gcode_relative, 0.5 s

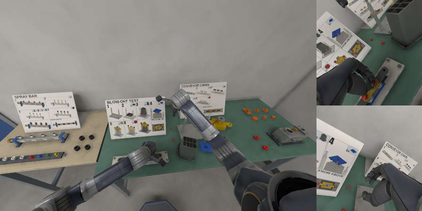R 577 -165 237, 0 0 -100, 94 -33 0, 26, tips 15 26 124, 24 67 126, 6 67 125, -10 41 66, -22 39 59. L 401 -1 68, 1 1 -100, -92 39 0, 0, tips 15 -39 124, 24 -52 126, 6 -52 125, -10 -40 66, -21 -39 59. Base. Camera 117 -9 735, 73 -8 -68, -11 -99 0

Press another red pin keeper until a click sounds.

T1 G91 G1 X-0.3 Y0.3 Z0.2 A0.0 B0.0 C0.0 S26.0
T2 G91 G1 X-0.4 Y-0.3 Z-12.2
T2 M100 (thumb) 1.2 -11.3 -3.6
T2 M100 (index) -2.0 6.2 -2.0
T2 M100 (middle) -0.1 4.6 -2.5
T2 M100 (ring) 0.1 0.2 -2.4
T2 M100 (little) -0.3 0.0 -3.0
